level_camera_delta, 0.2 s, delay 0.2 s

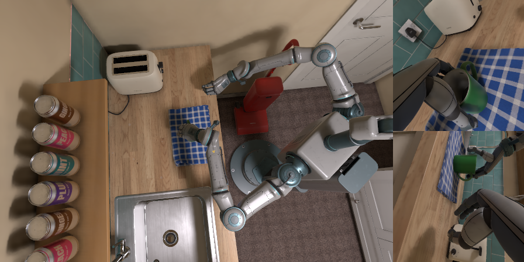R 64 1117 495, -72 63 29, -45 -11 -89, 33, tips 15 24 122, 21 71 123, 4 71 123, -13 71 119, -28 74 108. L -25 1117 242, 0 100 0, 88 0 -48, 93, tips 15 10 122, 21 -104 118, 4 -105 123, -13 -106 120, -28 -102 98. Camera 1358, 0 98 22, 100 0 0

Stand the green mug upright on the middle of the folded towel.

R500500500500500500501t500499500m500500500r500499500l500500500 L500462500t500501500i500499500m500500501r500500500l500501500
